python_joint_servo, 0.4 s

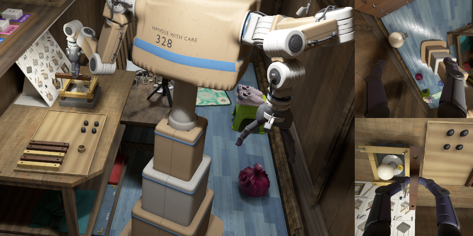R joints 9 11 123 105 -34 -112 -112, -62 -590 199, 1 -2 -100, 93 36 0, 13, tips 0 -15 145, 0 15 146. L joints 129 45 -125 92 -84 26 -140, 400 393 467, 0 0 -100, 0 -100 0, 126, tips 0 75 146, 0 -74 147. Torso joints 734. Base. Camera 1243 452 1113, -76 -29 -57, -41 91 7
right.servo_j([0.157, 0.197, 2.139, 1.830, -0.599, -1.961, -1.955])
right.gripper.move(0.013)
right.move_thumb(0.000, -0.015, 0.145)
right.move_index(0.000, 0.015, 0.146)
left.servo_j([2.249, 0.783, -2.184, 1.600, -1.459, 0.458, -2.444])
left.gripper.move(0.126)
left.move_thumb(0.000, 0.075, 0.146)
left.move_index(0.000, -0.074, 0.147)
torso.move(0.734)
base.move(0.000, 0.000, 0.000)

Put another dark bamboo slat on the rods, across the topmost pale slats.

right.servo_j([0.101, 0.231, 2.177, 1.744, -0.592, -1.920, -1.985])
right.gripper.move(0.000)
right.move_thumb(0.000, 0.008, 0.133)
right.move_index(0.000, -0.018, 0.127)
